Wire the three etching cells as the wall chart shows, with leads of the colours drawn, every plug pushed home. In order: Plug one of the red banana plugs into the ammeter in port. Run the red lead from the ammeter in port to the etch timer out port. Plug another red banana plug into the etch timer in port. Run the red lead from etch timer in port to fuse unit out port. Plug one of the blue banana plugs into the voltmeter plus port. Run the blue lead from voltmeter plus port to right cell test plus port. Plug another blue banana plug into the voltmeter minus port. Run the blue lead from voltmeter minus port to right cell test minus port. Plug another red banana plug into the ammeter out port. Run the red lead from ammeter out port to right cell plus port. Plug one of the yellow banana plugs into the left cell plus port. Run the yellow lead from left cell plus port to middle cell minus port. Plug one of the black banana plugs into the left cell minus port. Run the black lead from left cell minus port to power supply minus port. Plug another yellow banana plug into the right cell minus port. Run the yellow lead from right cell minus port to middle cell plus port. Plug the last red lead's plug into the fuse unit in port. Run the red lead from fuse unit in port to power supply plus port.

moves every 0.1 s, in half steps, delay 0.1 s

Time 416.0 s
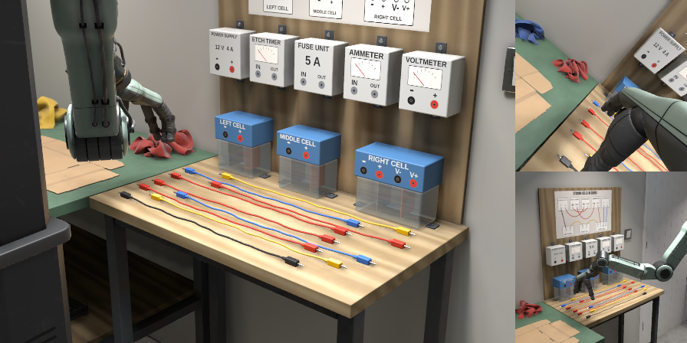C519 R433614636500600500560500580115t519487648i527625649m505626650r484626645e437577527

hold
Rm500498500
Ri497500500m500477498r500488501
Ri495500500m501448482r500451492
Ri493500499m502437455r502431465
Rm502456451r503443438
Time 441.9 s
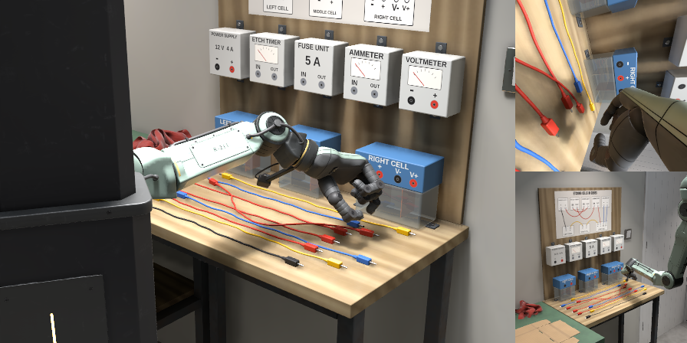C519 R557629567555569454569494572009t522536629i523576631m508552589r487548580e442590512

R503516567496496504500
R512536545
R510534519
R504520504502498500500
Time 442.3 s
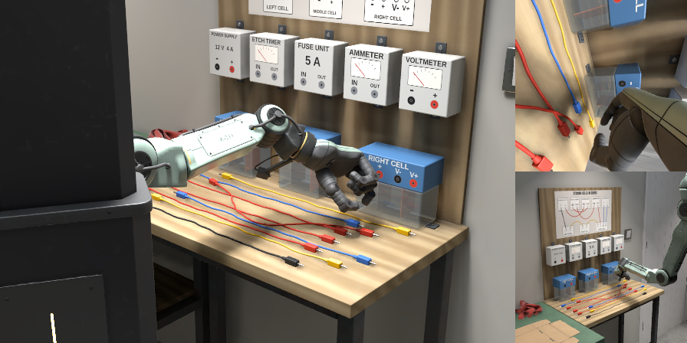C519 R558632578555569453567497574009t522536629i523576631m508552589r487548580e447587519

hold
R500500500
hold
hold
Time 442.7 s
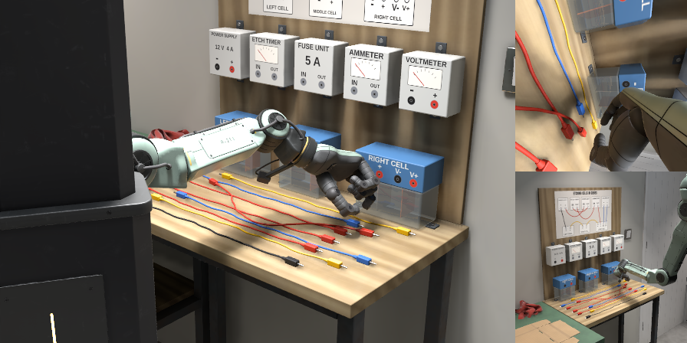C519 R558634579555569454567496574009t522536629i523576631m508552589r487548580e447587520

hold
R505518492
R511538487
R511546487
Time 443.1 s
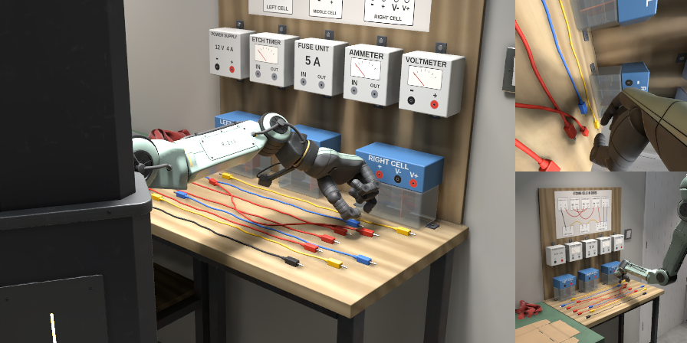C519 R559636577555569454567496574009t522536629i523576631m508552589r487548580e448587520

R509544491500498500500
R505536494
R500524498
R498512500
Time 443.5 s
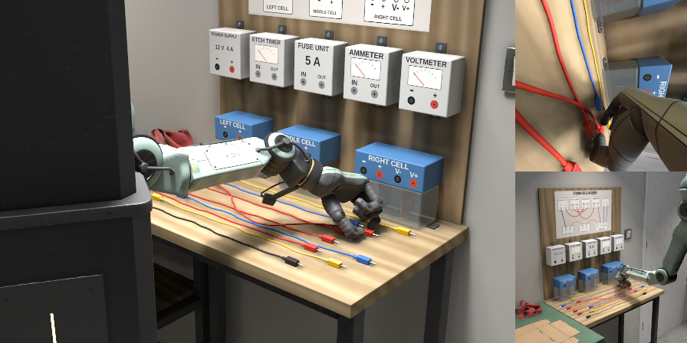C519 R561645576556569454566497575009t522536629i523576631m508552589r487548580e449587520

hold
hold
Rt501503500i501496500
Rt501504500i501495500
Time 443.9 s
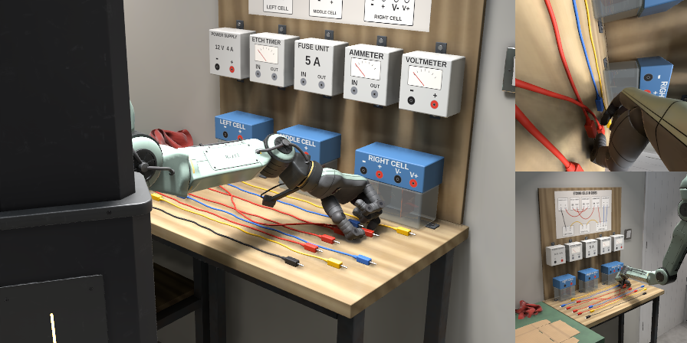C519 R561645576556569454566496575009t521536629i523576631m508552589r487548580e449587520

Ri501495500
Ri501494499
Rt500502500i501494499
hold
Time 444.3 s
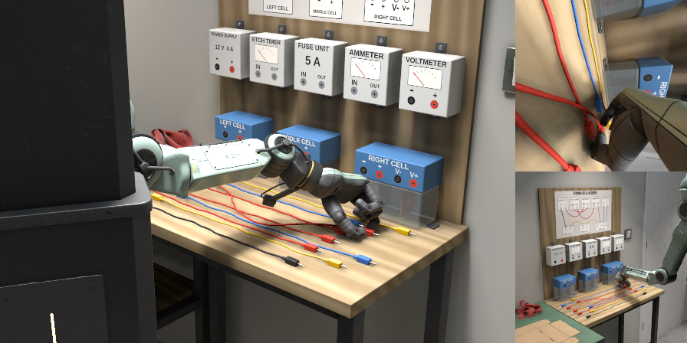C519 R561645576556569455566496575003t522540629i524572631m508552589r487548580e449587520

Rt500503500i500495500
Rt501502499i501497499
Rt501508496i502491495m500500497r500501497
Rt502514492i503485491m500500496r500500496
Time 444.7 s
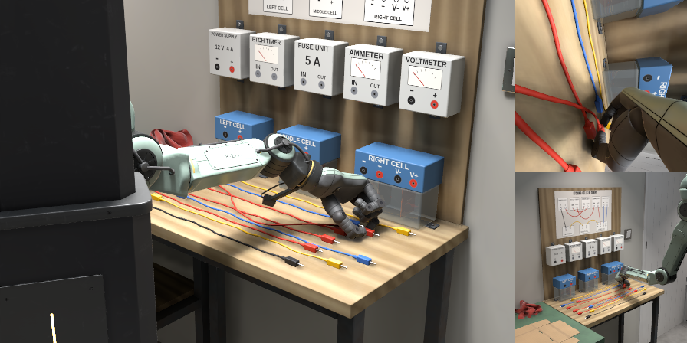C519 R561645576556569455566496575000t522542628i524570631m508552589r487548579e449587520

R496504496t502515492i503483490m500500496
R496498498t502515493m500500496r500500497
R497480494500498502500i503482490m500500496r500500497
R495454485498494502500m500500496r500500497
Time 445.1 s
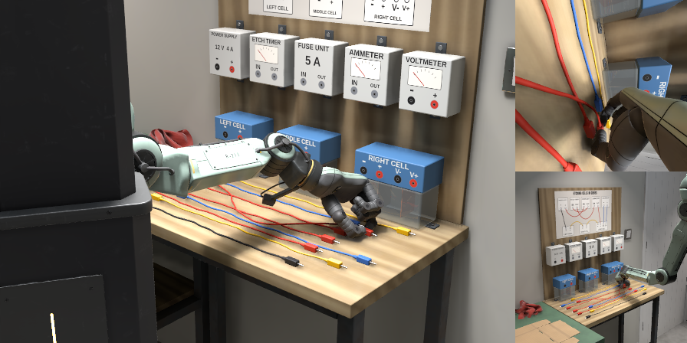C519 R561644576556570455566496575000t523543627i528569630m508552583r487549575e449587520

R494434475498486502500t501512494i500486492m500500496r500501497
R489428465498478502500t502508496i501489494m500500496r500501497
R488428457496472504500t502511494i503487492m500500497r500501497
R488430457496470504500t502513493i503485491m500501497r500501497
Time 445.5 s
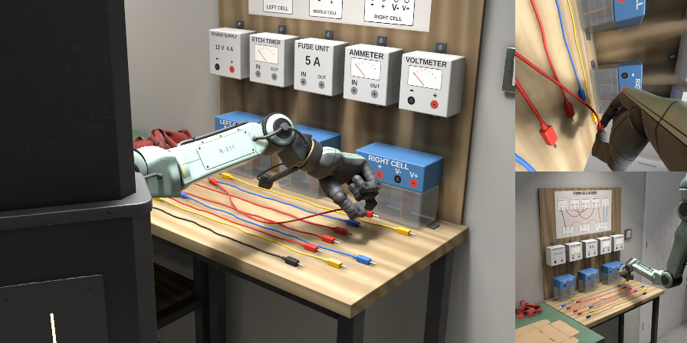C519 R559630570560570461556498583000t522543628i524569631m508552578r487549571e444589513

R488434461496468504500t502515493i503484490
R488438463496466504500t502516492i503483489m500501499r500501498
R489438469494462503500r500502499
R490436479492458503500
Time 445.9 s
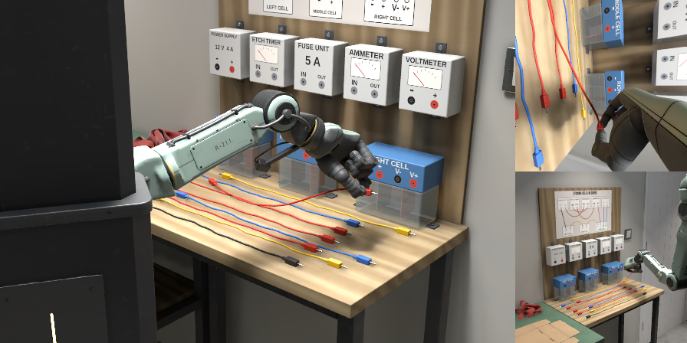C519 R556616562567570475532502595000t522543628i525569631m508553576r487551568e439591506

R490438499494454501500
R490444519494450501500
R488450541494450503500
R486452559494450501500
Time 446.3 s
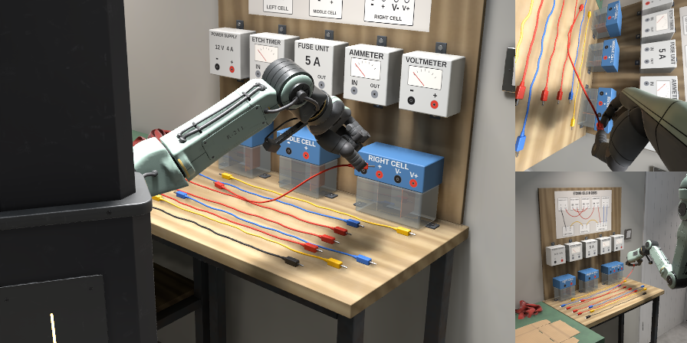C519 R554604563571570494501507600000t522543628i525569631m508554576r487552567e443591505

R479452572498448500500
R470450579502448500500
R469450585506450503500
R475452588510450505500
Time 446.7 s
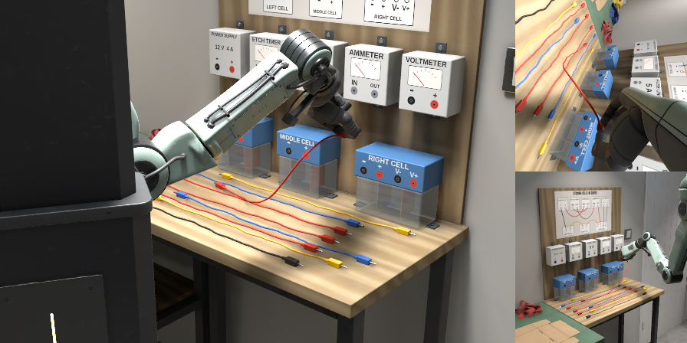C519 R548592581568569524459509591000t522543628i525569631m508554576r487552567e454587510

R485454589510452505500
R495460588510458505500
R506468579508466505500
R515476568504476502500
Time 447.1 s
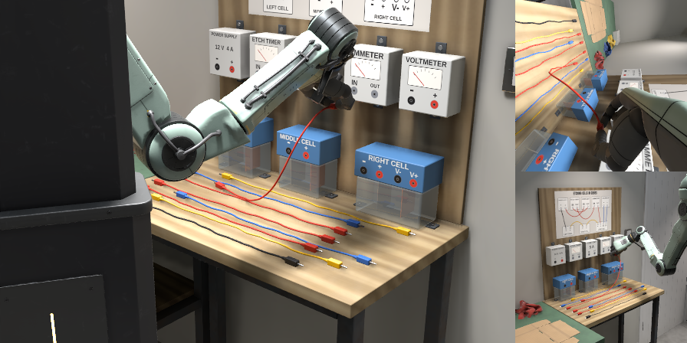C519 R545582602554568550431502573000t522543628i525569631m508554576r487552567e468580518

R517486550502486502500
R517494534
R511498515t502515493
Rt502513494i503485491
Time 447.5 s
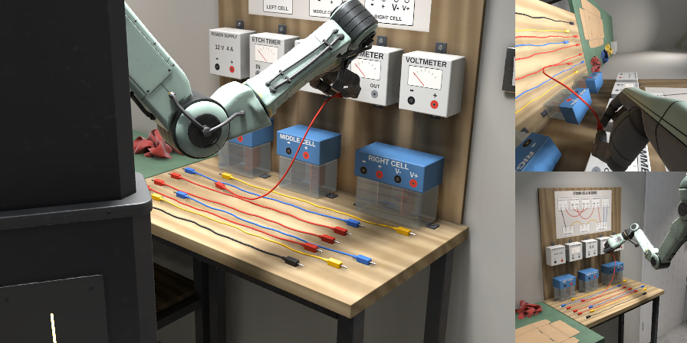C519 R548580611549568555425500566000t522543628i525569631m508554576r487552567e477573525

R500498500t501509496i502489493m500501499r500500499
Rt501506498i502491495
hold
hold
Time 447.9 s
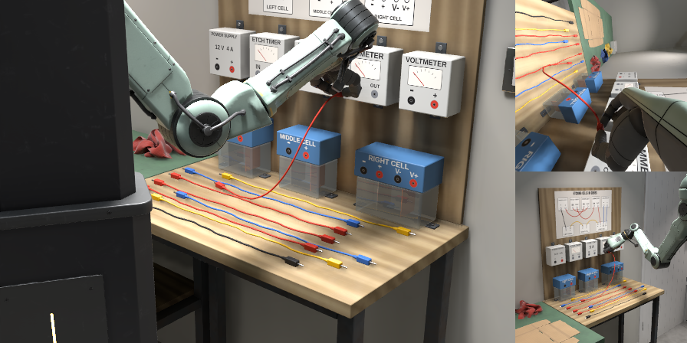C519 R549580612549568555425500566000t523543628i525569631m508555575r487552567e477572526

R502500502500498500500
R504500504
R505500507500498500500
R505502507
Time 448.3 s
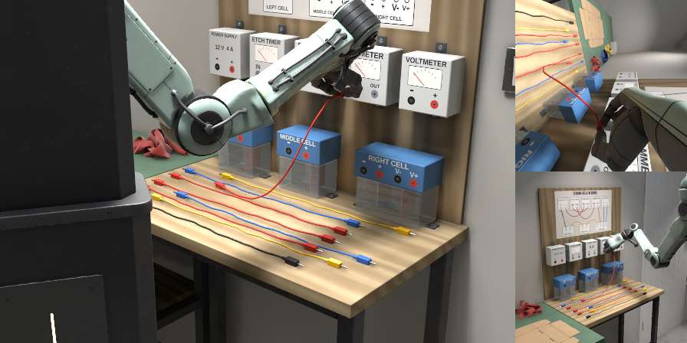C519 R549580613548568555424500565000t523543628i525569631m508555575r487552567e478572526

R505502507
R505500507
R505498507
R503498506
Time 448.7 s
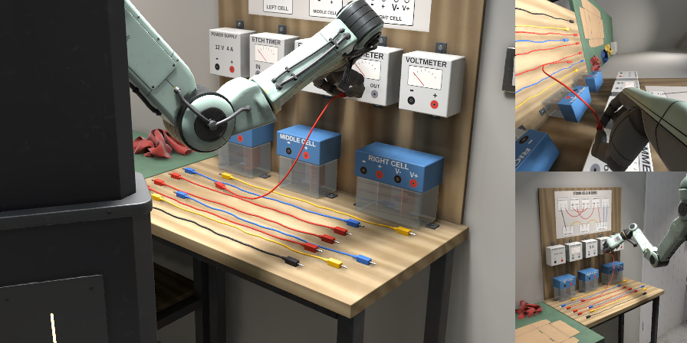C519 R551580614548568556424500565000t523543628i525569631m508555575r487552567e479571527

R504500504
R504500504
R505498507
R505498507
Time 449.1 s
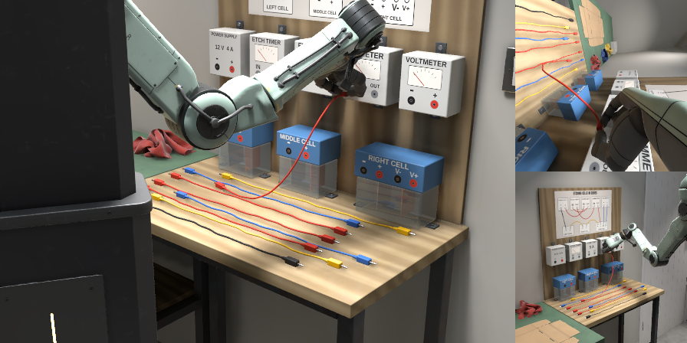C519 R551580615548568556424500565000t523543628i525568631m508555575r487552567e480570528

R505500507
R505502507t501508497i501490494m500500501r500500501
R505502507t501510496i502488493
Rt501512495i502487492
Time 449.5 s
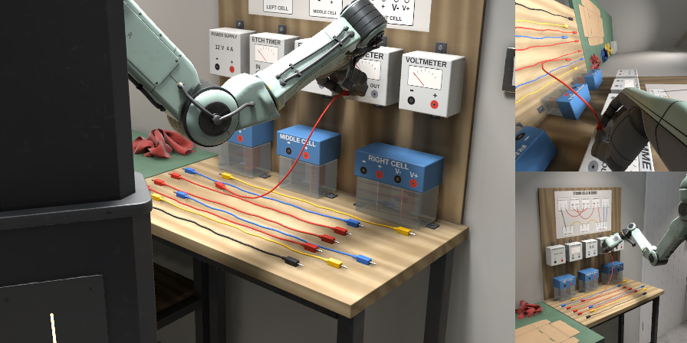C519 R552580616548568556424500565000t523542628i524569631m508555575r487552567e481569528

Rt502513494i503485491
Rt502515493i504484489
Rt502516492i504483488
hold
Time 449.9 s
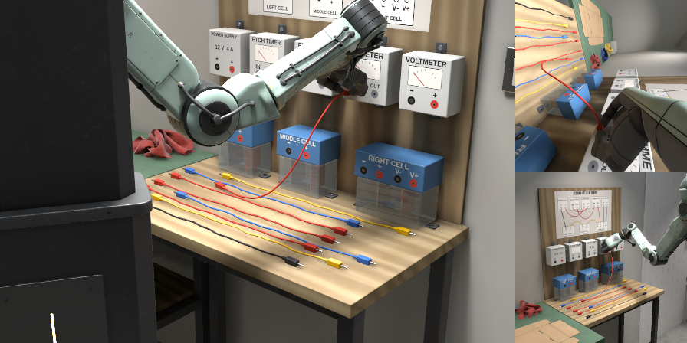C519 R552580617548568556424500565000t523542628i524569631m508555576r487552567e481569529

hold
R504500502
R504500504t503523487i505477483
R505500507t503525485i506475481
R507500507t503526485i506474481
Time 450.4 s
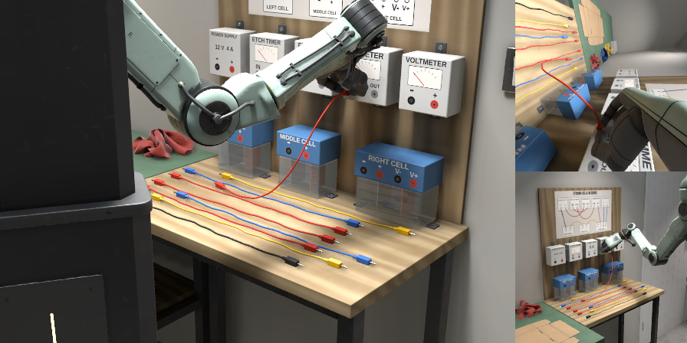C519 R552580617548568556424500565000t523543628i525568631m508555576r487552567e481569529

R509500509
R511500511
R511500513
R513502513i506474480
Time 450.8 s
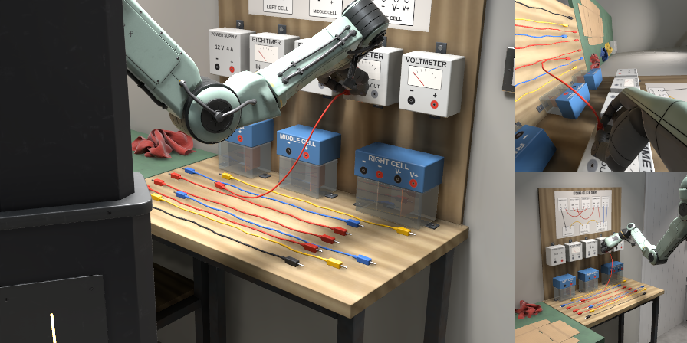C519 R553580618548568556424500565000t523543628i525568631m508555576r487552567e482568529

R513500513
R515500516
Rt503527484i506474482
hold
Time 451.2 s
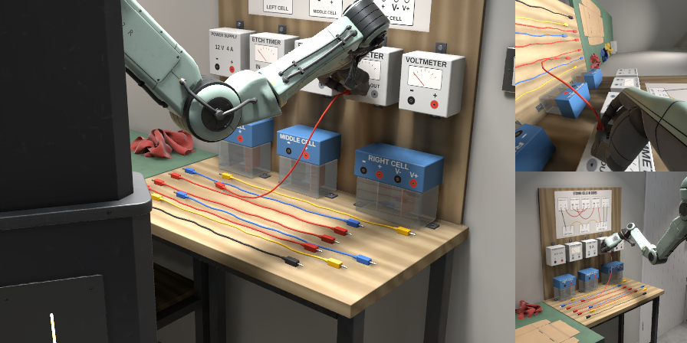C519 R553580618548568556424500565000t523543628i525568631m508555576r486552567e482567530

hold
R509500511500500500500t501514493i503486492
R505500507t500500499i500499500
R500502502t499499500i499501500
R494500497
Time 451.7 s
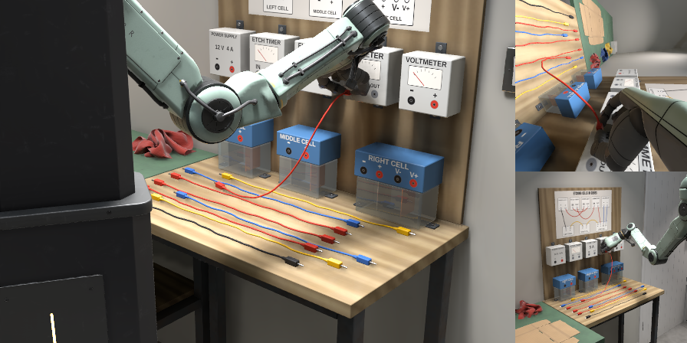C519 R554579618548567557424500564001t524542628i526569631m508555576r486552567e482568529

R479492484499504506500t500499500i499501499
R461486472499510510500t500499500i499501500
R441492470498520522500t500495500i499505500m500500501
R428502477499532534500t500495500i499506500m500499506r500498505
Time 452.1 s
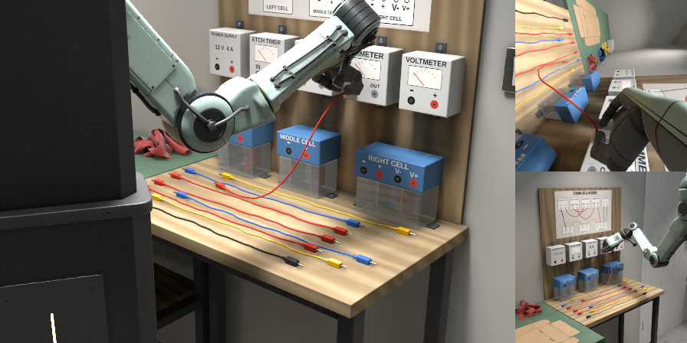C519 R549578615547569555426497567003t523540628i524570631m508555576r487552567e479571527

R431516489498538538500t499497501m500500507r500499506
R440526500498538540500m500500507r500499506
R449536511500538540500t499501500m500499506r500499506
R454542518500540538500m500499505r500498505
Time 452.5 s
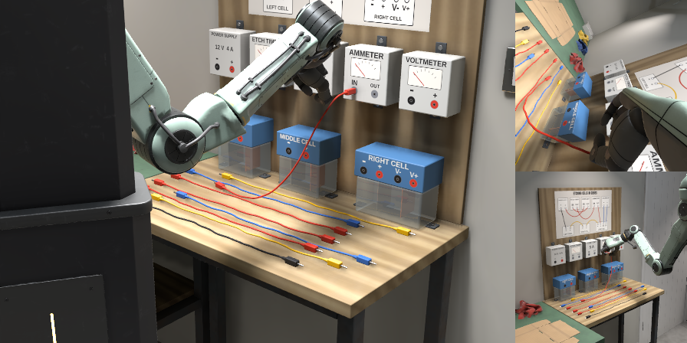C519 R533583611538583540454479586010t522536629i523576631m508554584r487550574e467579523

R457548524498540538500m500499504r500498504
R459552528498540538500
R459554530500542536500
R459554530500542536500m500500501r500500501
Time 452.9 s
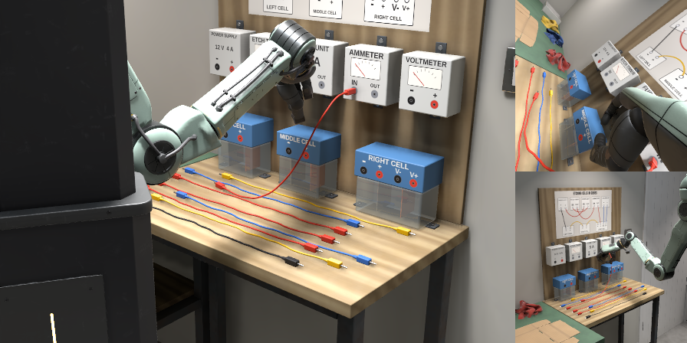C519 R523594616522593530490472595008t522537628i523576631m508552589r487548579e458583522

R457552530500542536500
R455552530501542534500
R451556529499544532500
R449558529499544532500
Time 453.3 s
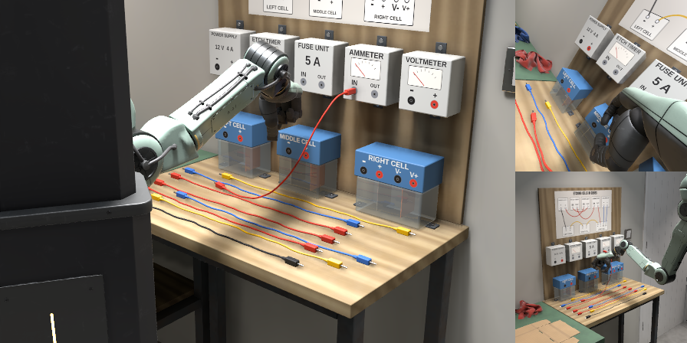C519 R512606623505597525529475592008t522537628i523576631m508552590r487548580e449586521

R447564529501544532500
R445568531503544532500
R441570532503544532500
R439572532501540530500
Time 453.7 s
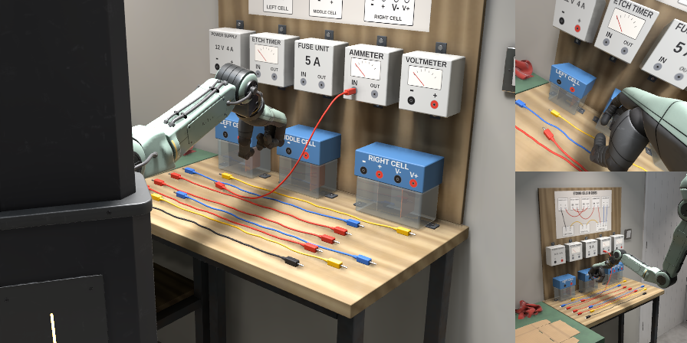C519 R499621630489596526563487576008t522537628i523576631m508552590r487548580e442588521

R445564531502532524500
R453554526502524518500
R464542521501516510500
R474530516499508506500
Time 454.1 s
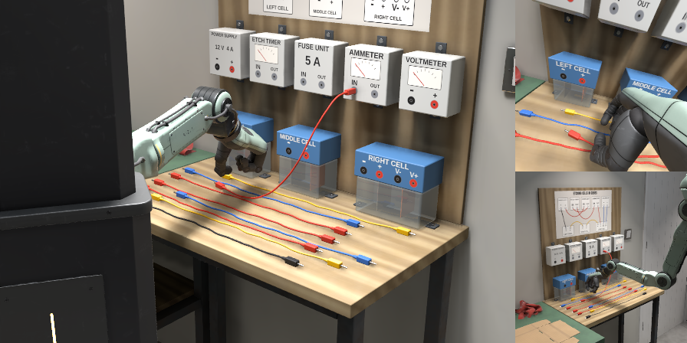C519 R487634636479593530580498560008t522537628i523576631m508552590r487548580e437589522

R487514509
hold
R500500500
hold
R498500502
R486506517
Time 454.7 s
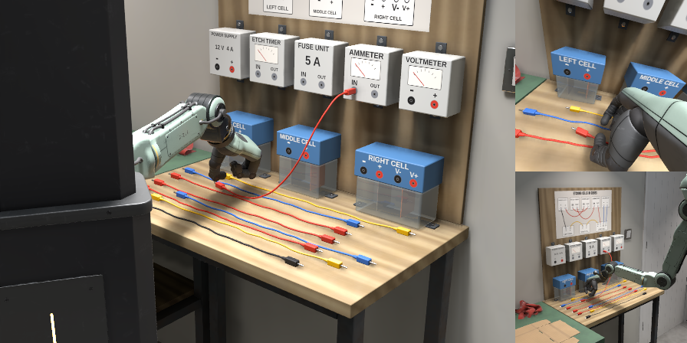C519 R485637638478593530581500558008t522537628i523576631m508552590r487548580e437589523

R477516532500502500500
R474528536
R479534530
R488532515
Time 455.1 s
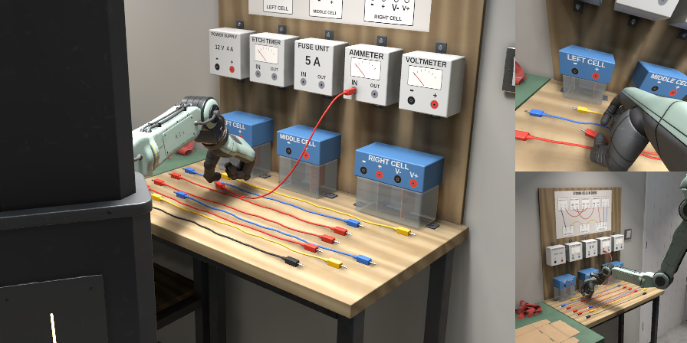C519 R481641644478593530582500558008t522537628i523576631m508552590r487548580e437588526

R496524504
R500514500502500500500
hold
hold
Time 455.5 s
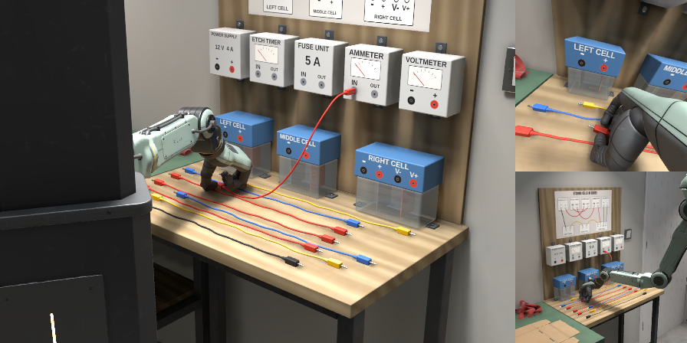C519 R479646646478593531582500558008t522537628i523576631m508552590r487548580e437587528

hold
Rt500503500i500496500
Rt500504500i500495500
Ri500495500
Rt500502500i501495500
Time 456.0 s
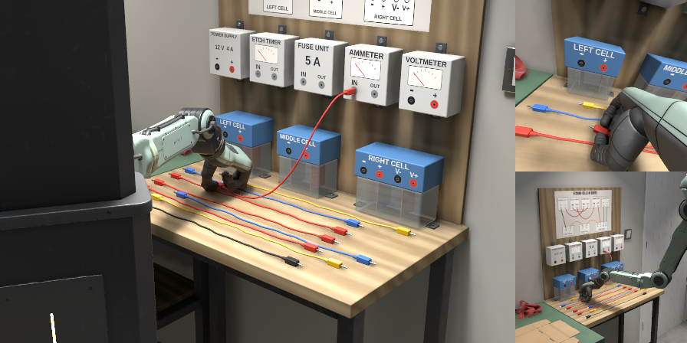C519 R479646646478592531582500558005t522539629i524573631m508552590r487548580e437587528

Rt500502500i501495500
Rt500503500i501495500
Rt500502499i500497498m500500499r500500499
Rt501509495i501491494m500500497r500500497
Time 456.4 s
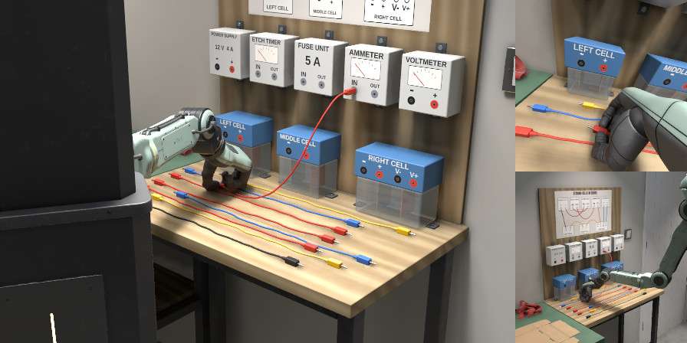C519 R479646646478592531582500558000t522541629i525568632m508552590r487548580e437587528

Rt502515491i503486490m500500496r500500496
Rt502516491i503485490m500500496r500500496
R500496500t503517492i504483490m500500496r500500496
R500488498m500500496r500500497
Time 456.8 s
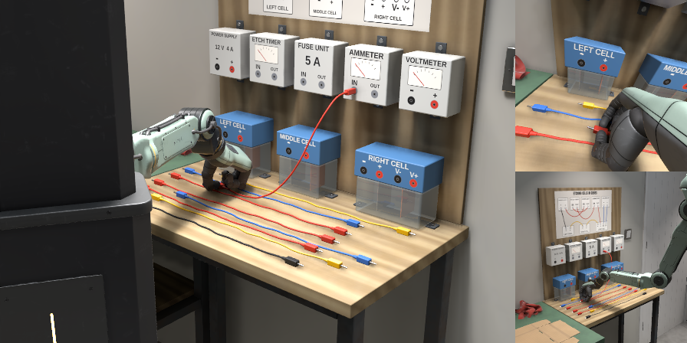C519 R479646646478593531582500558000t522542628i525568631m508553586r487548576e437587528

R500472498500502500500t503517492m500500496r500501497
R502452498498508498500t503517491i504482489m500500496r500501497
R504432498498520496500
R509414495496534496500m500500497r500501497
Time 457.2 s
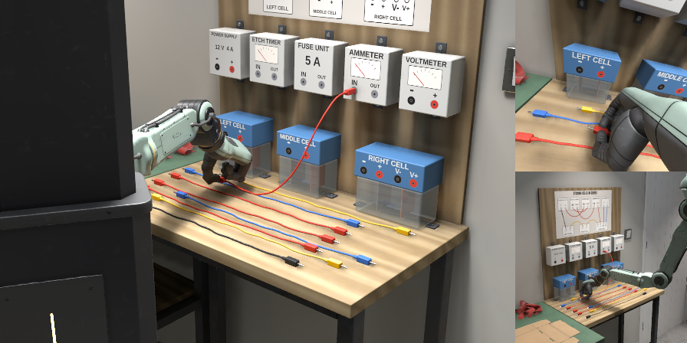C519 R480640645480593531583499556000t522542628i524568631m508553580r487549571e436587527

R511412493495544493500
R513418493495548491500m500501497r500501498
R513428491497548492500
R511432489497550492500m500501499r500502499
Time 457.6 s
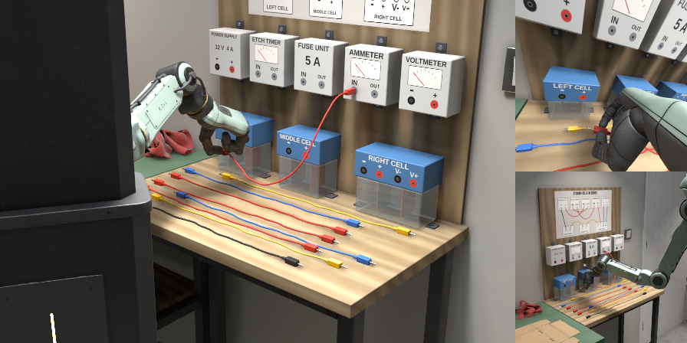C519 R483622644494594533596496528000t521542628i524568631m508553577r487550568e434586531

R509434487499550492500
R509434487501550492500
R513436487501550492500
R517436488501550492500
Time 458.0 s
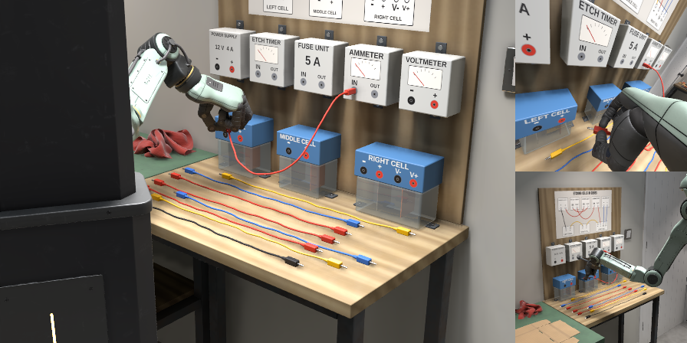C519 R486609641510594533599491495000t521542628i524568631m508554576r487552567e432583540

R521438492501548492500
R526438501499548490500
R533438511499548490500
R538442520501546490500
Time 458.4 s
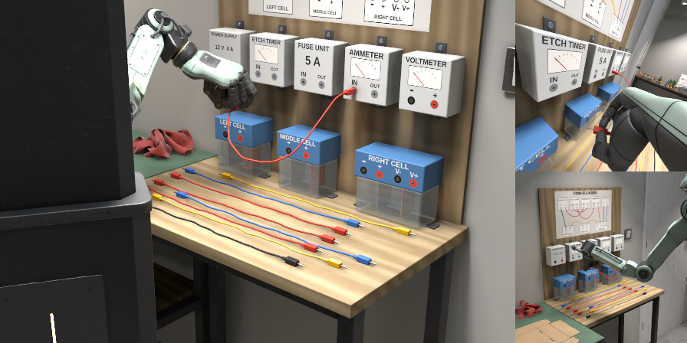C519 R491593639529592526588485455000t521542628i524568631m508554576r487552567e433575553

R542450524501540492500
R541460530501530494500
R537474530500518496500
R528486525500508498500
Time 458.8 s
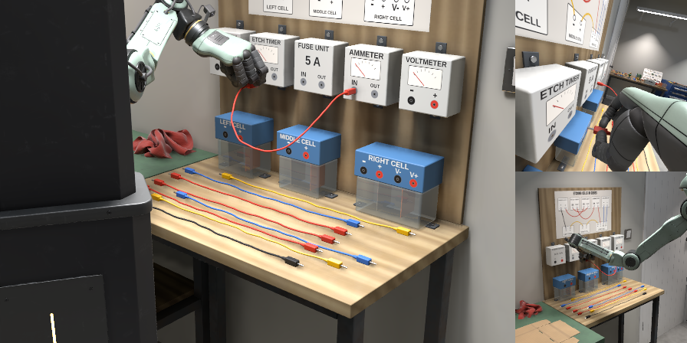C519 R501582644542589516570480431000t521542628i524568631m508554576r487552567e437560570

R517494516
R505498507
hold
hold
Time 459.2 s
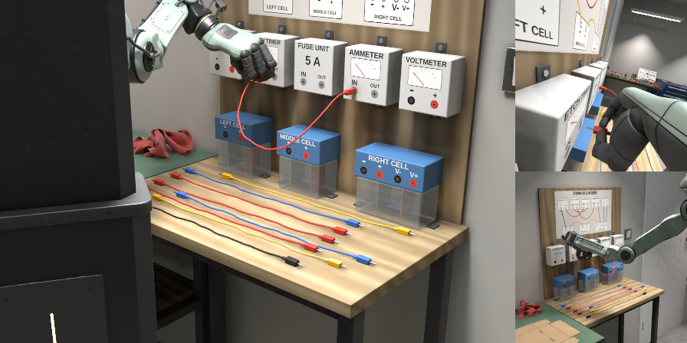C519 R505580648543589515567480428000t521542628i524568631m508554576r487552567e440553575

hold
hold
hold
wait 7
R502500502500502498500
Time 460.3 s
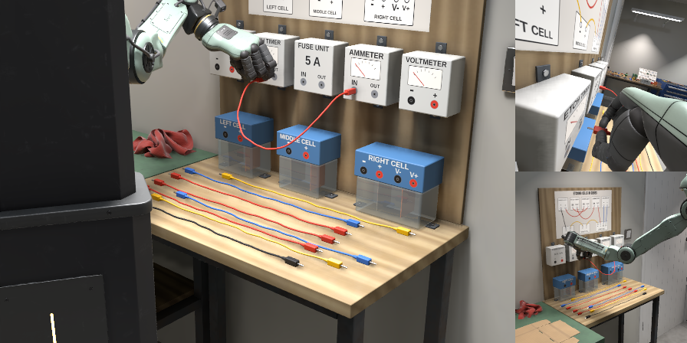C519 R505580647543589515567480429000t521542628i524568631m508554576r487552567e440554575

R504500504
R503500506500504500500t504517492i504482488
R505500507502504500500
R505498507502502498500
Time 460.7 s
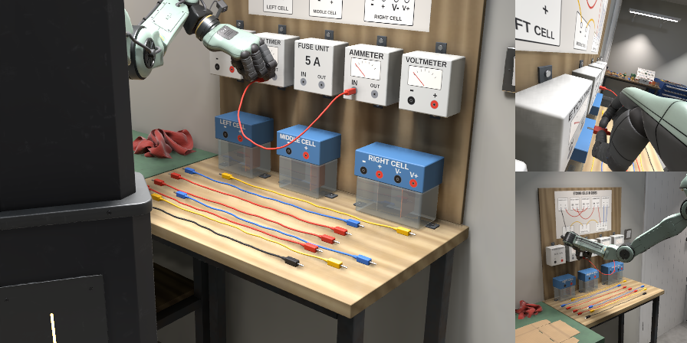C519 R506581649544589514565479427000t522542628i524568631m508554576r487552567e440552577

R505498507
R505500507
R505500507
R506500505
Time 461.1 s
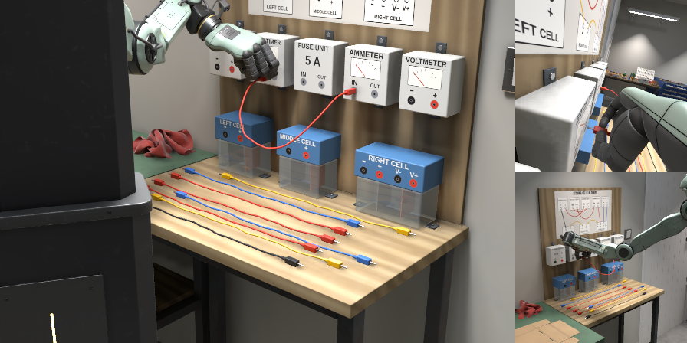C519 R507581650545588515565479427000t522542628i525568631m508554576r487552567e441550578

R504498504
R504498504
R503498506
R505500507
